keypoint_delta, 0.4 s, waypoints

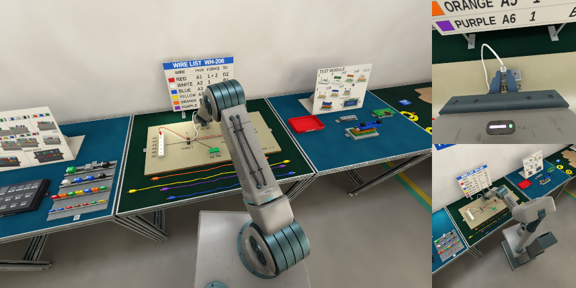R -88 678 735, -14 74 65, 98 0 21, 11. Base. Camera 1605, 0 78 62, 100 0 0

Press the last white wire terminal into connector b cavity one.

R500511500505501501495501499 B500500500
